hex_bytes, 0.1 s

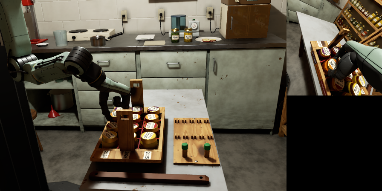R -120 437 889, 0 100 0, 83 0 56, 27, tips 20 24 149, 19 87 150, 8 54 76, -13 52 68. Base. Camera 531, -2 38 92, 100 5 0

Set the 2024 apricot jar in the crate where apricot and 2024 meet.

7FE801828800800800E268007AC80D7F385480D800800800800800800800800800
